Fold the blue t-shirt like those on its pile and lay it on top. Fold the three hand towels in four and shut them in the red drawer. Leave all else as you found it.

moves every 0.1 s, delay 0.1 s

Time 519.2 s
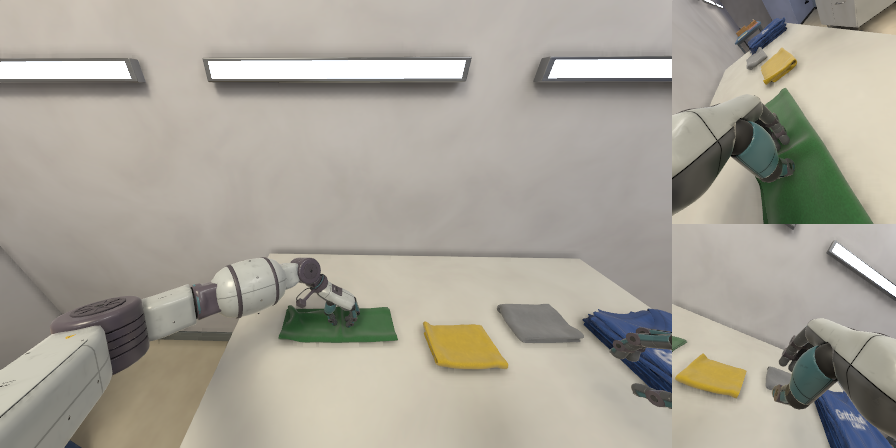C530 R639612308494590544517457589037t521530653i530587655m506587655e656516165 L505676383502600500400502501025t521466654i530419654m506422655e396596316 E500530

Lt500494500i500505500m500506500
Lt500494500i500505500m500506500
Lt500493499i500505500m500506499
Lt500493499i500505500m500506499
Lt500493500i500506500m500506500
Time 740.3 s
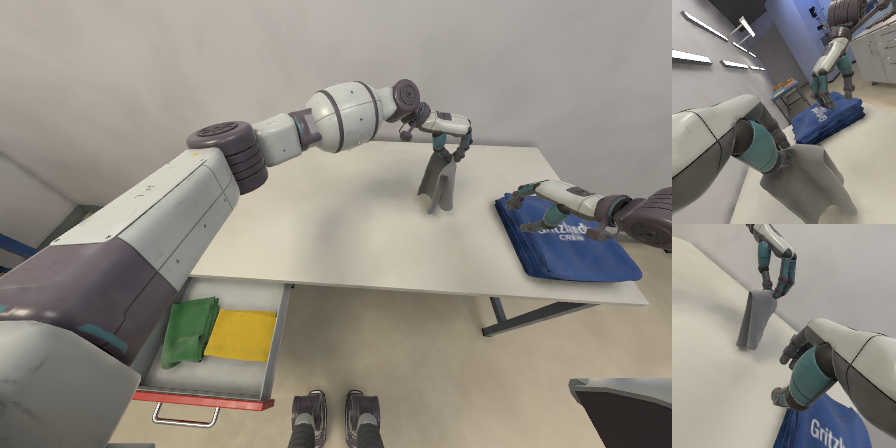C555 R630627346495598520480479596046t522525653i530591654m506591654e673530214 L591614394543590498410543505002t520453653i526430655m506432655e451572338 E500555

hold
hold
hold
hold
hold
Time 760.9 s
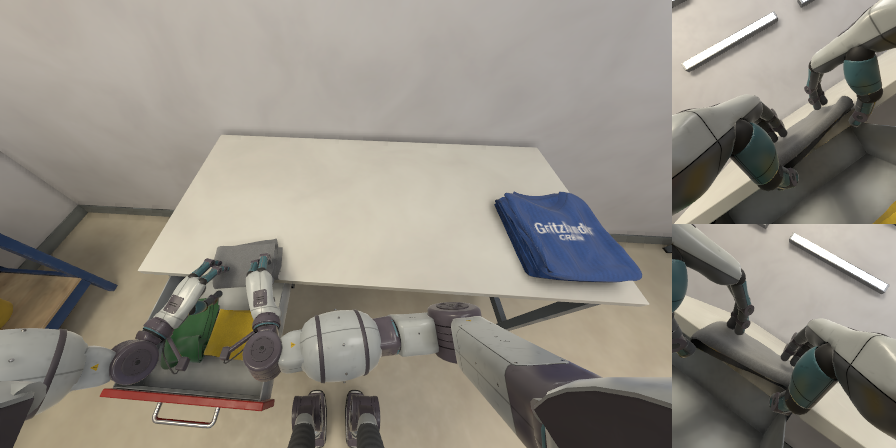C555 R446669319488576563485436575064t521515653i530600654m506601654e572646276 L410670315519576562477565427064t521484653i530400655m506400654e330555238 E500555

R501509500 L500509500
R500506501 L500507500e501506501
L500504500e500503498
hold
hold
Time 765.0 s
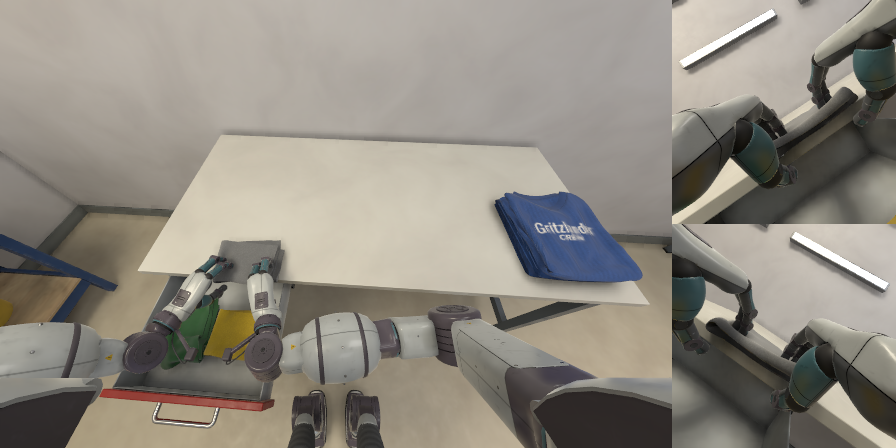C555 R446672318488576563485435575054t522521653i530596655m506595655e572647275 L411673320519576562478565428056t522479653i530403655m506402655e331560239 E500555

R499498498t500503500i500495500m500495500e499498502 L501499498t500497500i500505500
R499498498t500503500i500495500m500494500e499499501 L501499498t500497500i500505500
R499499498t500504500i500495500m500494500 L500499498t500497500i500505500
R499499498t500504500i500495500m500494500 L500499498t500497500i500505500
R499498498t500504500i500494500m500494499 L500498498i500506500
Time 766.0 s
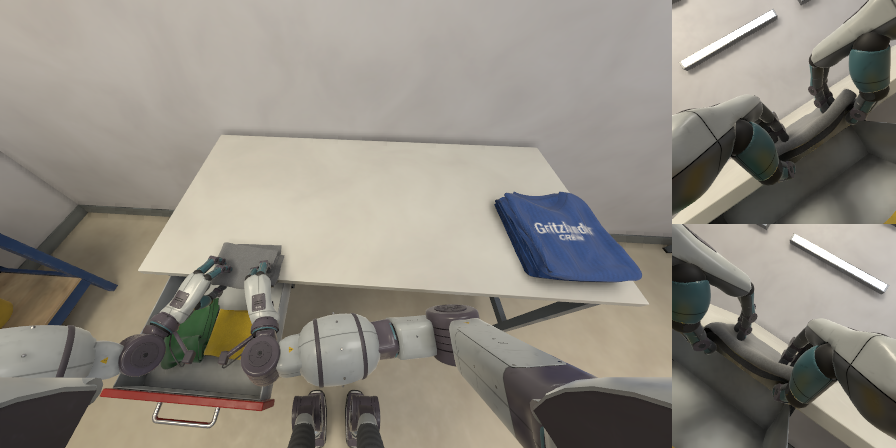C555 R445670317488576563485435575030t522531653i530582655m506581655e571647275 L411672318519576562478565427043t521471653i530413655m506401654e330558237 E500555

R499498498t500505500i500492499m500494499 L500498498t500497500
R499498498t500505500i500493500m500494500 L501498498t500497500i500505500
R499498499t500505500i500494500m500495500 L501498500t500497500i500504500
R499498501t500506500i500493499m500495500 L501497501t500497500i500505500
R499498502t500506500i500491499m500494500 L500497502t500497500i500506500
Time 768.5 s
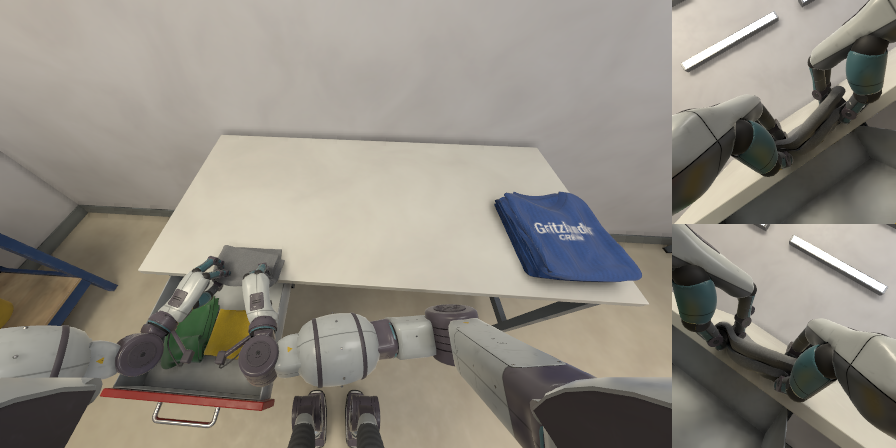C555 R444667317488576564485435575005t523541653i531568655m507567655e570647275 L412669318519576562478565427012t522455653i530430657m506416652e330557236 E500555

L500498501t501490496i499504497m500502501
L500498500t499506500i498492498m500502502
Rt503537484 L500499500t499510500i495489498m500502502
Lt500511501i497491498
Lt500508500i497493498m500502500
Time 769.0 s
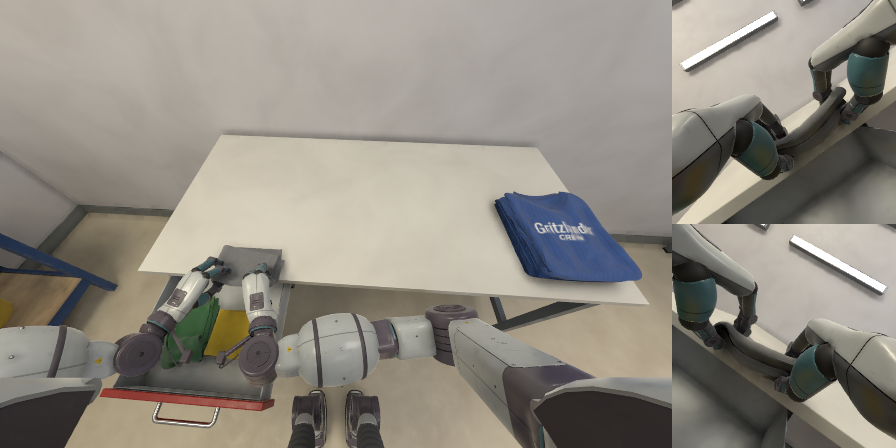C555 R444667317488576564485435575005t523541653i531568655m507567655e570647275 L412668318519576562478565427022t521462653i531421655m506418654e330556235 E500555

Lt500503500i499498499m500501500
Lt500499500i500501500
Lt501495500i501499501
L501500501t501488498i500503500m500503499
Lt502483496i500508498m500506498
Lt501487496
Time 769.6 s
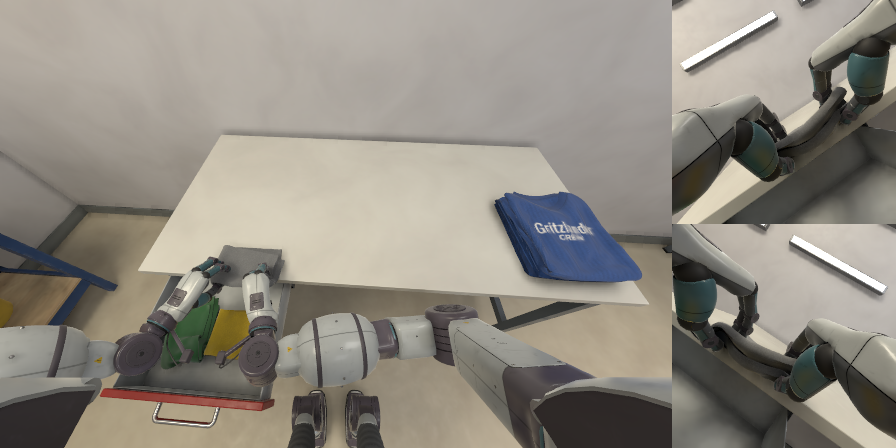C555 R444667317488576564485435575005t523541653i531568655m507567655e570647275 L412668319519576562477565427023t522462653i530418654m506420654e330556235 E500555

Lt500495499i500503499m500503499
Lt499500500i501500500m500501500
Lt500495499i500503500m500503500
Lt502482494i500512497m500507498
Lt503471488i499519493m501512496
Lt503471488i500519493m501512496
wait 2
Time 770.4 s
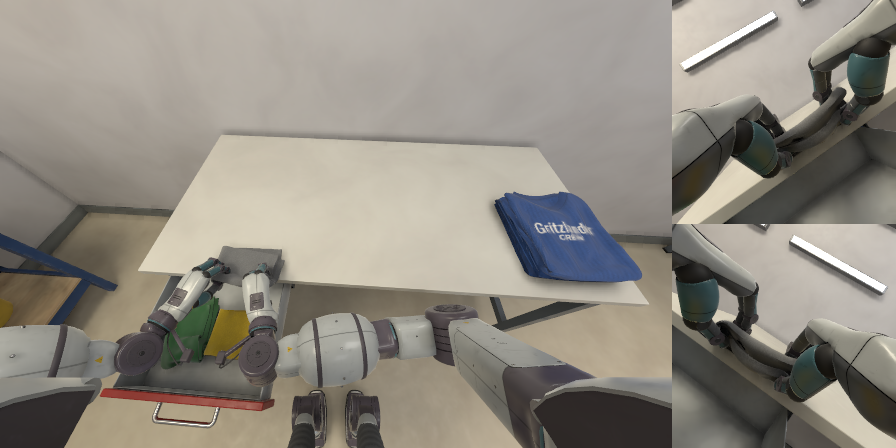C555 R444667317488576563485435575005t523541653i531568655m507567655e570647275 L412668319519576562477565427007t522453651i530425653m506425654e330556235 E500555

Lt503472487i499518493m500512495
Lt503471487i499519493
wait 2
R500496502499500500500 L500495501499500500500
R500490503e499498505 L500489502
R499482503498500500500e498496508 L500482503498500501500
R499478503497500500500e496497507 L499479503497500501500
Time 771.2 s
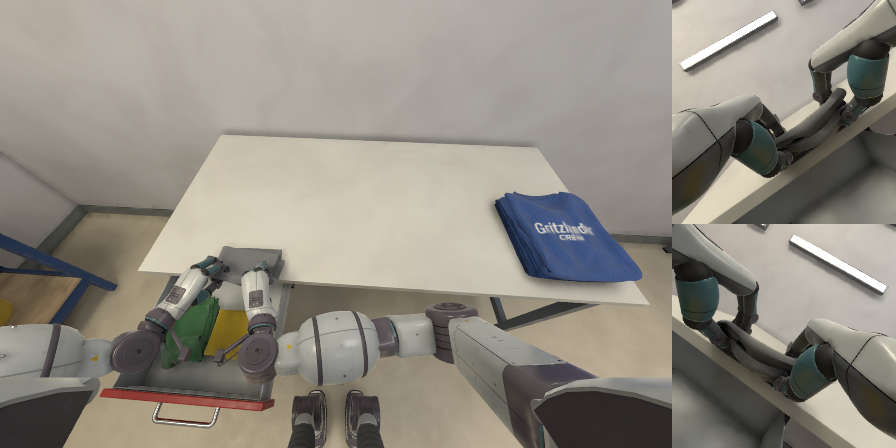C555 R445664317488577563486436576005t523542653i531568655m507567655e570646276 L412665319519577561477564426007t523453651i530425653m506426654e329555233 E500555

R500475503497500499500e496497507 L500476502497501501500
R500476501496500499500e495498506 L500476501497501501500i499519493
R499475500497500499500e493497506 L499474500497500501500
R499475499497500499500e491498506 L499475499497500501500t503470487m501512496
R498475498496500499500e490498505 L499475498497500500500
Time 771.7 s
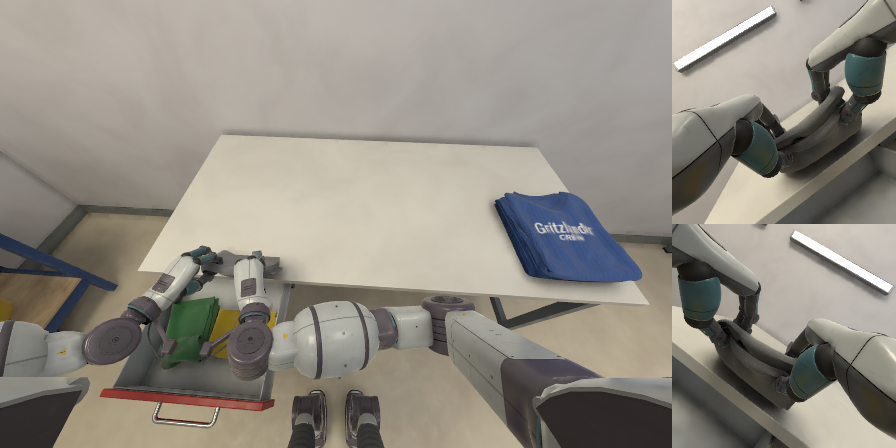C555 R444651318489581558485441579005t523541653i531567655m507566655e568645279 L412652320517581556476559423007t523453651i530426653m506427654e328545223 E500555

R498476497496500499500e489499504 L499476498497500500500i500519493
R498476497497501500500e488498504 L498477496497500501500t503469487i500520493m500512495
R498480494497501499500e487500503 L498480493497500501500i499520492
R497480489497500499500e486502499 L498480489497500501500t503468486m500513495
R497483485496500499500e485508488 L497482485497500501500i499520492
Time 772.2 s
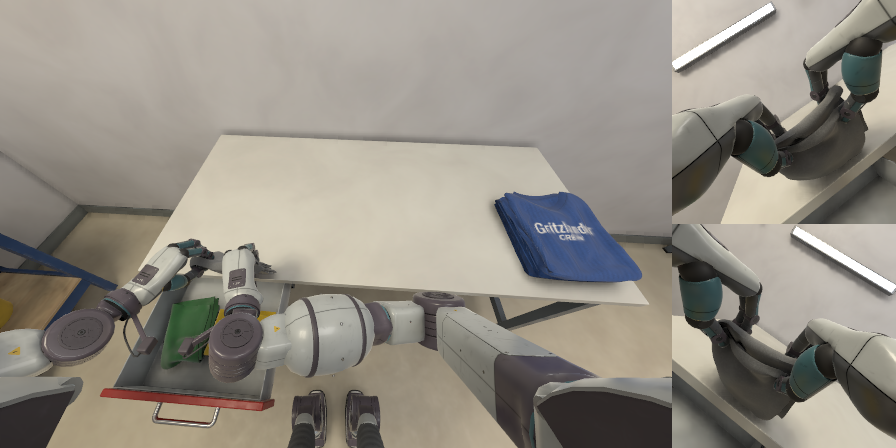C555 R443639315490584553484446583005t523541653i531567655m507566655e562644282 L411640317516584551475554419006t523454652i530426654m505427654e329537211 E500555

R498486485e486510482 L497486485497500501500
R498491487498500499500e489510483 L499491488t503467486
R499496493e494506490 L499496494
hold
Lt503467485i499521492m502513494
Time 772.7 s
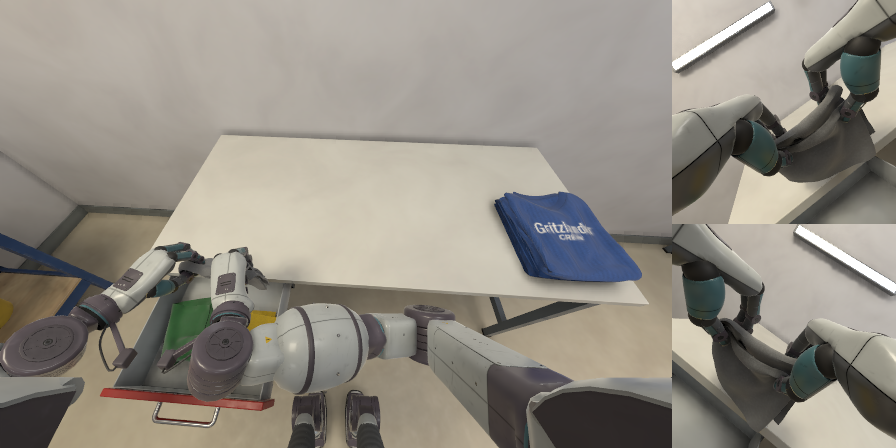C555 R442634309491586549484450585005t523541653i531567655m507566655e556648275 L410634311515586549474551418006t523454653i531426654m505428655e330530202 E500555

hold
hold
Lt503466485i498521491
Lm500514494
hold
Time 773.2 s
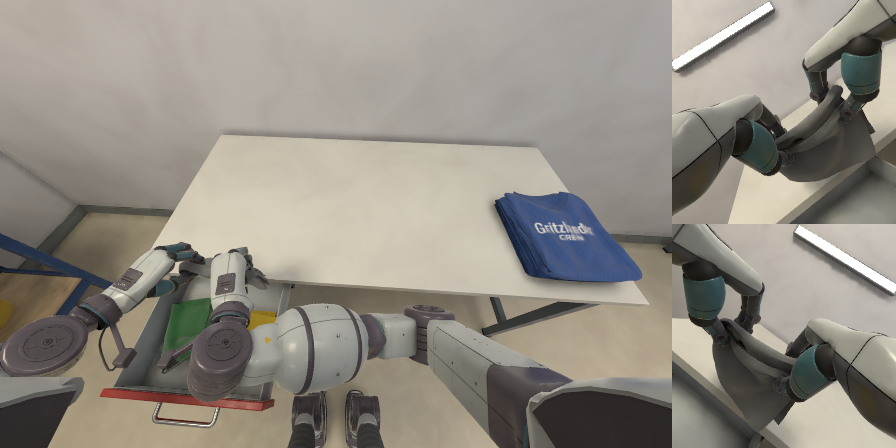C555 R442634309491586550484450585005t523541653i531567655m507566655e556648275 L410635311515586548475551418006t523454653i531427654m507428655e330530201 E500555

hold
hold
hold
hold
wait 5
R500498507 L501499506499500500500
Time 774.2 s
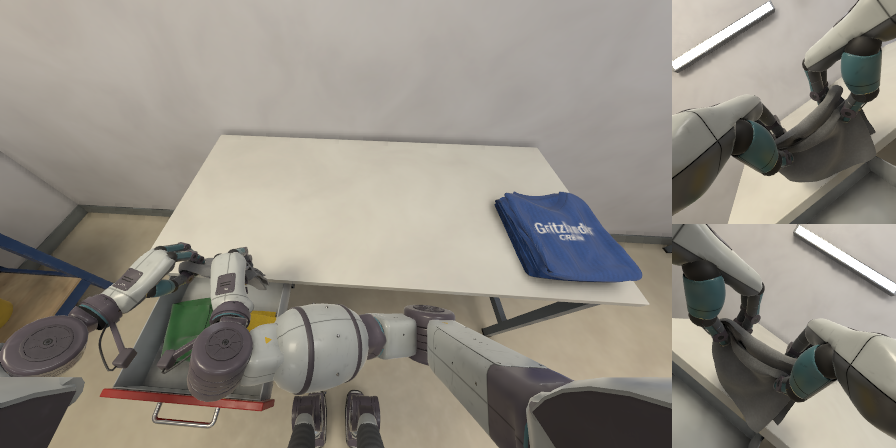C555 R442634309491586549484450585005t523541653i531567655m507566655e556648275 L410635311515586548474551418006t523454653i530427654m506428655e330530201 E500555

R501497514499500500500 L501497514
R502496523498500500500 L501495523
R502494529e504492514 L502494529499500500500
R501494532498500500500t503538484e504491517 L502494531498500501500
R502496532e504492515 L502495531
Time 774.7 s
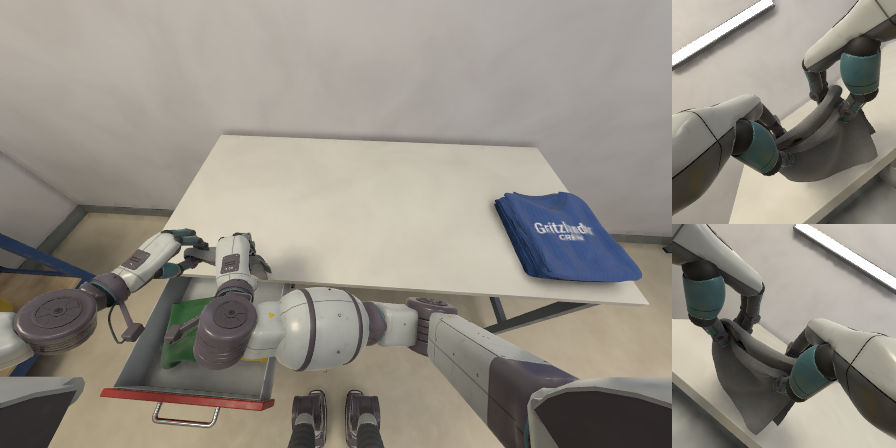C555 R443632320491587548484451586005t523541653i531567655m507566655e557646279 L410633322515587547474549417006t523454653i530427654m506428655e329532207 E500555

R502497531i498475489e505493513 L502497531499500501500
R502497531499500500500e505493512 L502497531
R502498533498500500500e505492512 L502498533499500500500
R502500534m500486494e506492512 L502499535
R503500535499500500500i499475488e505492513 L502500535499500501500
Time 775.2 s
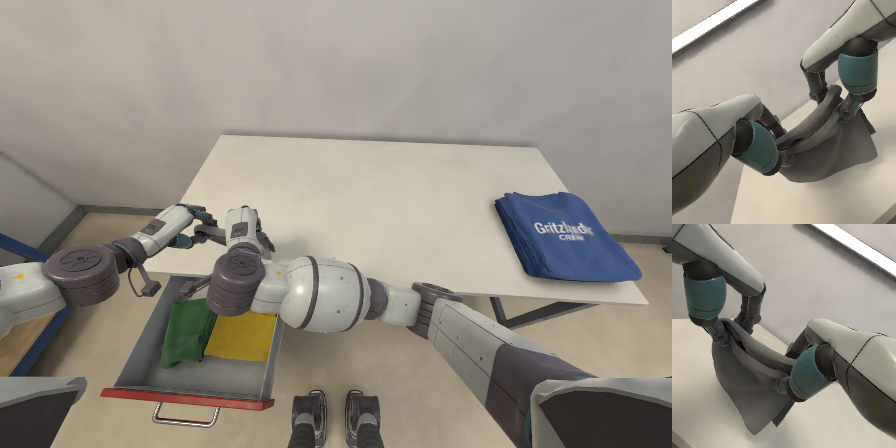C555 R444631337492589546484454587005t522541654i529566655m507566654e559642286 L411631339514589544474546415006t523454653i530427654m506428655e328539219 E500555

R503500534498500500500e504492512 L502500533499500501500
R502499530t504540483m500486493e503493511 L502499530
R501501525e503494508 L502500525499499501500
R501512517499499500500e505498502 L501512517
R501521509e508502495 L501522510500500500500
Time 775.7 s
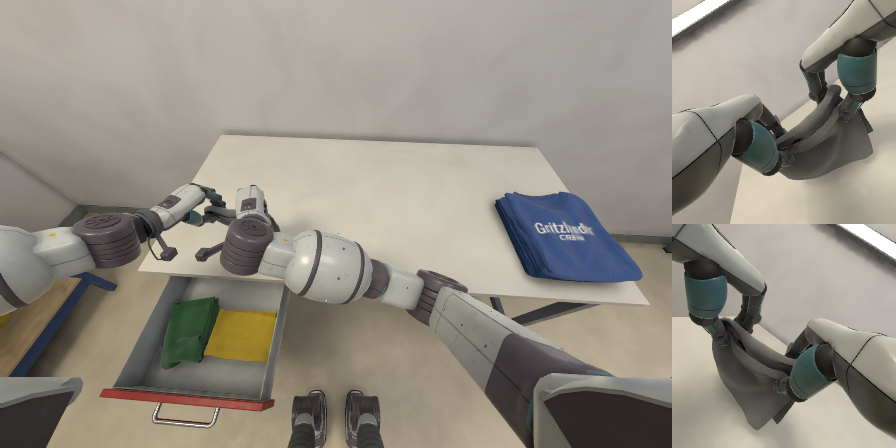C555 R445631353492590544483456588005t522540654i530566655m507565655e560638292 L413632355513590542473544414006t523454653i530427654m506429655e328546231 E500555

R500525495500500501500e507507489 L499525495501500500500
R499521482502500501500e505510485 L498521482502500500500
R499518473e504511483 L498517473502500499500
R498518470502500500500e504511482 L499518470502500499500
R498519472502500500500e504510483 L499519472502500499500
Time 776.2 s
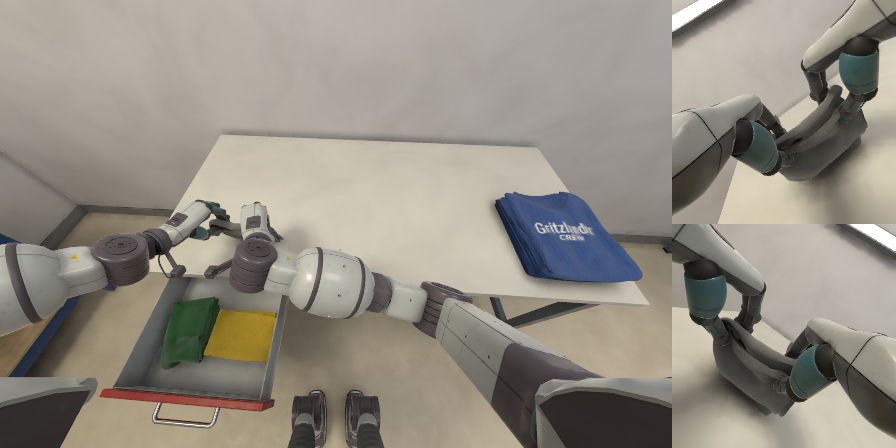C555 R444643347491589545483454587005t522540654i530566655m507565655e564641286 L412644348514589544473546415006t523454653i530427654m506428655e329549233 E500555

R499521475502500500500e505510482 L499522475502500499500
R499521477503500501500e505509482 L498522477502500499500
R498521476503500501500e505508483 L498521476503500499500
R499522475503500500500e504508483 L498521475503500499500
R499521475503500500500e504508483 L498521476503500499500
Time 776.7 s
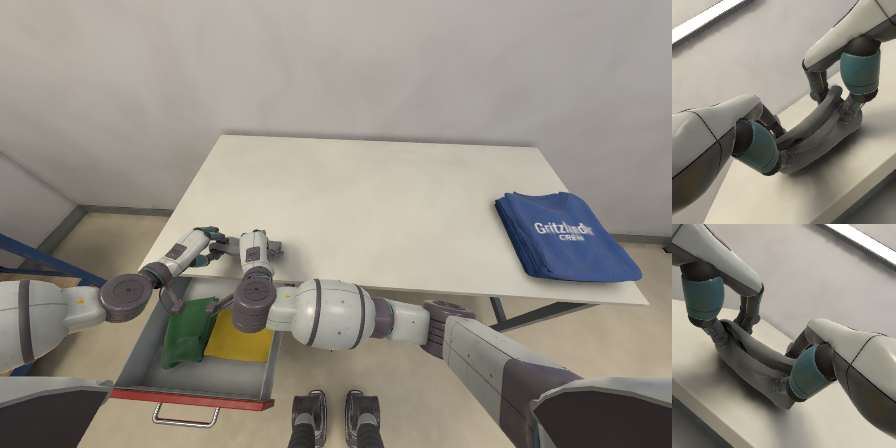C555 R444654333490586550484449585005t522540654i530566655m507565655e566647277 L411655335515586549474551418006t523454653i530427654m506428655e328549230 E500555

R499521475504500501500e504508483 L498521476504500499500
R499520477504500501500e503507484 L499520476504500499500
R499516480503500501500e502506486 L500517480503500499500
R499511486503500500500e501503490 L499511487502500499500
R499506493e500501495 L499506493
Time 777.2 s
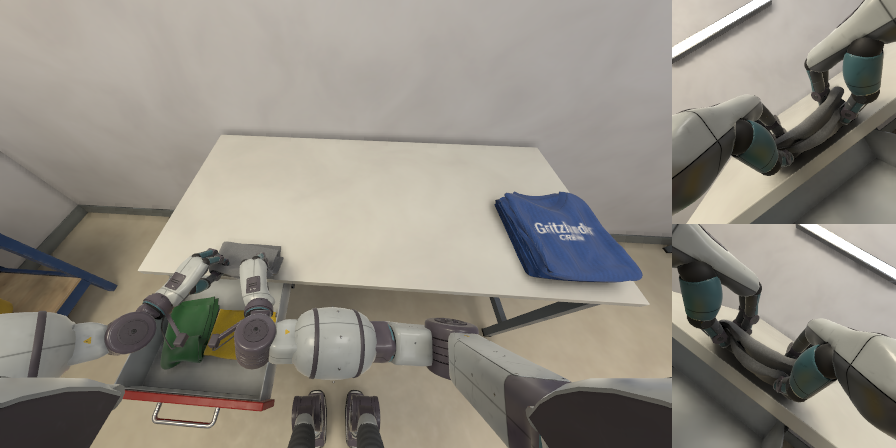C555 R443664321489582556485443581005t522541654i530566655m507565655e568650268 L411664323517582554475557422006t523454653i530427654m506428655e329552230 E500555

R500503497500500500500e500500499
R500501500 L500501500500500500500
hold
hold
hold
R500501499t503534487i499480491m499490495
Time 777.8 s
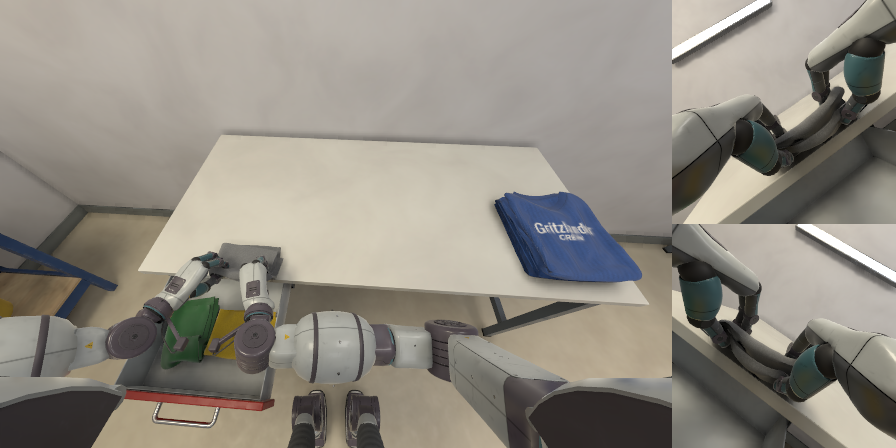C555 R443665320489582556485443581005t522541654i530566655m507565655e568651267 L410666322517582555475557422006t523454653i530427654m506428655e329553230 E500555

R501501498t500511496i499501498m499508499
R501501497t498484500i499522501m499528500
R501501497t497474500i496532500m500533499
R500502497t498470500i497530499m500527499
R500502498t500484499i498517498m500512499
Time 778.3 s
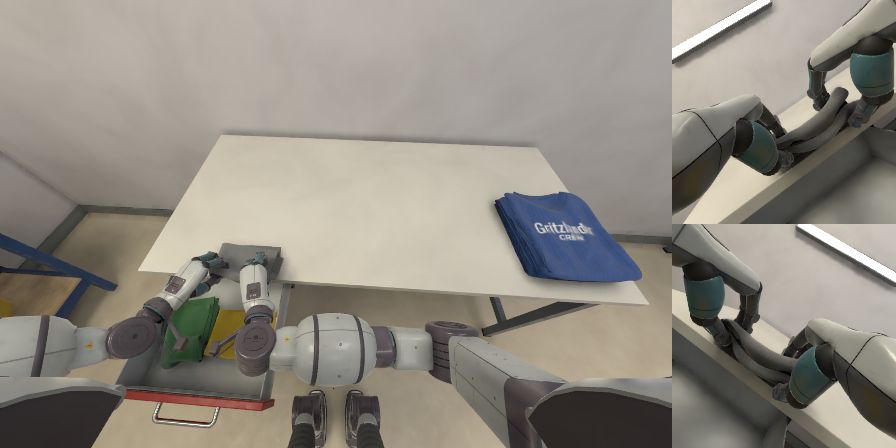C555 R443665319489582556485443581049t521523654i531592656m506595655e568651266 L410666322517582555475557422006t523454653i530427654m506428655e329553230 E500555

R501501498t500496500i499505500m500503500
R501501498t500502500i501499500m500499500
R500502497
R500502497
R501501497
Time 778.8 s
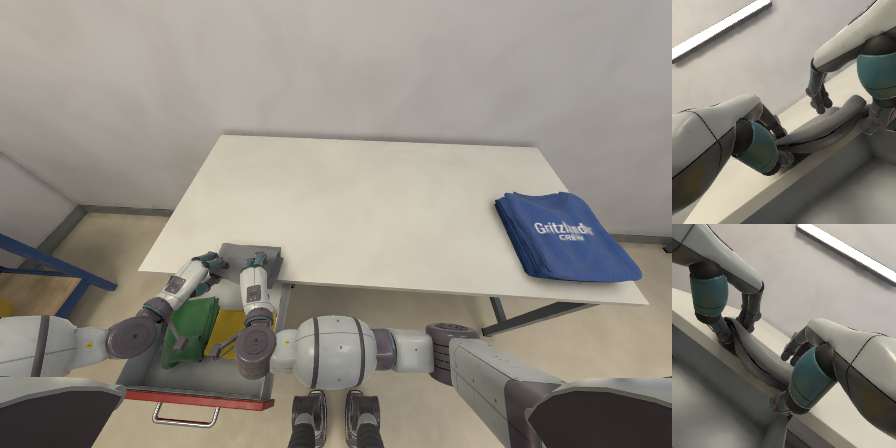C555 R443666318489582556485443581065t521515653i530600654m506601654e569651265 L410665322517582555475557422006t523454653i530427654m506428655e329553230 E500555

R501501498
R501502498
R500502497
R500501497
R500501497
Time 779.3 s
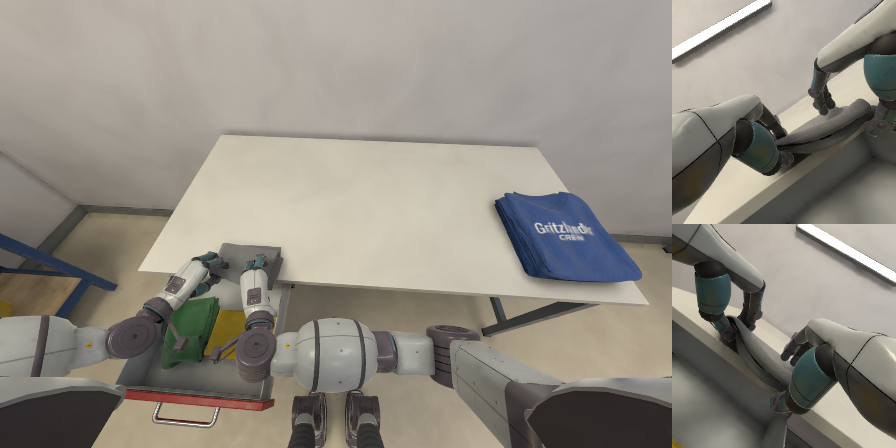C555 R444667316489582556485443581064t521516653i530600654m506601654e569652264 L410666322517582555475557422006t523454653i530427654m506428655e329553230 E500555

R501502497
R501502497
R501501498
R500501498
R500501498
